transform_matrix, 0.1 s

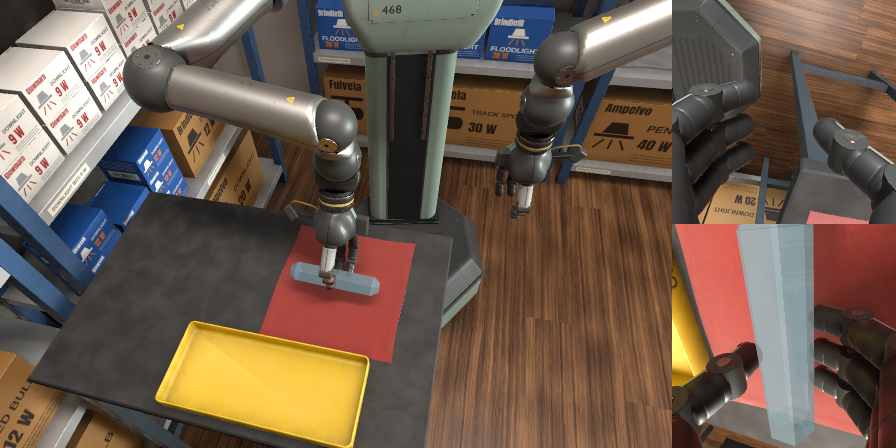R 514 -170 60, 37 -9 -93, -90 22 -38, 30, tips 0 -23 144, 23 24 146, 0 24 146, -23 24 146. L 361 177 83, 0 0 -100, 100 -5 0, 38, tips 0 29 145, 23 -27 146, 0 -27 146, -23 -27 146. Base. Camera 965 -86 796, -61 -9 -79, -4 100 -8
right matrix: -0.232 -0.901 0.366 0.514 -0.973 0.215 -0.086 -0.170 -0.002 -0.376 -0.927 0.060; gripper: 0.030; thumb: 0.000 -0.023 0.144; index: 0.023 0.024 0.146; middle: 0.000 0.024 0.146; ring: -0.023 0.024 0.146
left matrix: 0.047 0.999 0.002 0.361 0.999 -0.047 0.002 0.177 0.002 0.002 -1.000 0.083; gripper: 0.038; thumb: 0.000 0.029 0.145; index: 0.023 -0.027 0.146; middle: 0.000 -0.027 0.146; ring: -0.023 -0.027 0.146
base: 0.000 0.000 0.000

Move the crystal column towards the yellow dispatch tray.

right matrix: -0.206 -0.907 0.367 0.507 -0.979 0.191 -0.077 -0.145 0.000 -0.375 -0.927 0.061; gripper: 0.014; thumb: 0.000 -0.002 0.136; index: 0.023 0.010 0.142; middle: 0.000 0.011 0.142; ring: -0.023 0.011 0.142
left gripper: 0.039; index: 0.023 -0.027 0.147; middle: 0.000 -0.027 0.147; ring: -0.023 -0.027 0.147
base: 0.010 -0.011 -0.024
